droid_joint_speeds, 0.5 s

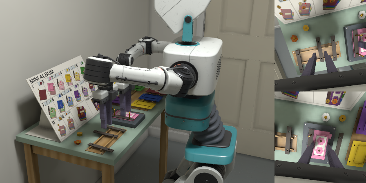R joints 86 20 -89 112 86 -91 97, 357 -28 29, 0 0 -100, -8 -100 0, 47. L joints 112 44 -114 122 -81 75 -115, 372 170 54, 0 0 -100, -16 -99 0, 30. Torso joints 296. Base. Camera -188 1409 728, 30 -88 -36, -95 -32 0

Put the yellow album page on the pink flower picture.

[0.13, 0.22, 0.17, 0.20, 0.21, -0.15, -0.02, 0.32, 0.00, 0.00, 0.00, 0.00, 0.00, 0.00, 0.00, 0.76, 0.000, 0.000, 0.000, 0.000]
